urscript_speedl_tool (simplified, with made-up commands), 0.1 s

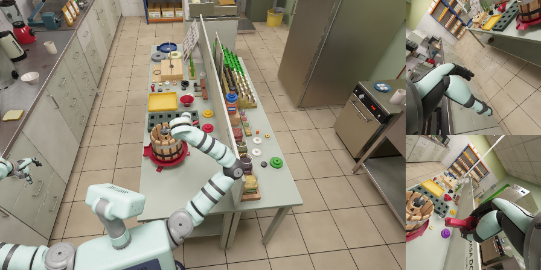R -70 752 744, 5 95 32, 13 -32 94, 31, tips 13 16 104, 17 59 105, 3 60 105. L -741 879 572, 0 100 0, 5 0 -100, 78, tips 13 6 104, 18 -85 105, 3 -84 105. Base. Camera 1221, 0 74 67, 100 0 0

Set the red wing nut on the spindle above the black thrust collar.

right: speedl(in_tool([0.120, 0.098, 0.134, 0.21, 0.16, -0.60]), a=5)
right: rq_move(205)
right: set_thumb([0.000, 0.000, 0.000])
right: set_index([0.000, 0.000, 0.000])
right: set_middle([0.000, 0.000, 0.000])
left: speedl(in_tool([0.004, -0.004, 0.000, 0.00, 0.00, 0.00]), a=5)
left: rq_move(8)
left: set_thumb([0.000, 0.000, 0.000])
left: set_index([0.000, 0.000, 0.000])
left: set_middle([0.000, 0.000, 0.000])
set_base([0.000, 0.000, 0.00])
